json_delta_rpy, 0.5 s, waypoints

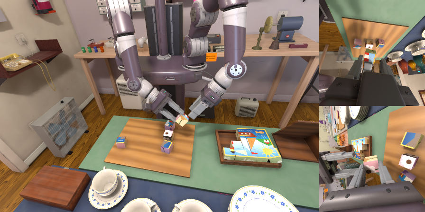R 368 131 910, 12 77 -63, 21 -64 -74, 38. L 369 196 935, 16 -60 -78, 98 0 19, 51. Base. Camera 894 202 1357, -78 -22 -59, -20 98 -9

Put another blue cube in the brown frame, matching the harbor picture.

{"right": {"position": {"x": 4.0, "y": 13.0, "z": 1.7}, "rotation": {"roll": 2.3, "pitch": 2.1, "yaw": -2.0}, "grip": 0.00}, "left": {"position": {"x": 0.2, "y": 0.1, "z": -0.1}}, "base": {"forward": 0.0, "left": -0.1, "turn_left": 0.0}}
